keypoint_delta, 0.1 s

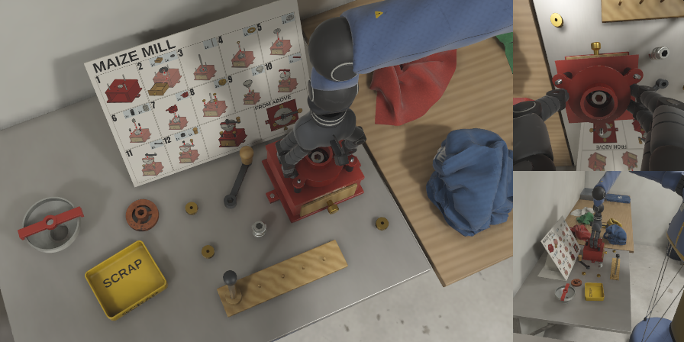R 110 1097 500, 0 100 -1, -96 -1 -27, 90, tips 0 -58 177, 15 55 178, -15 55 178. Base. Camera 1213, -1 92 40, 100 1 0

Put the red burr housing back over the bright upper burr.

R499499500496501500505501502t500499500i500501500m500501500 B500500500
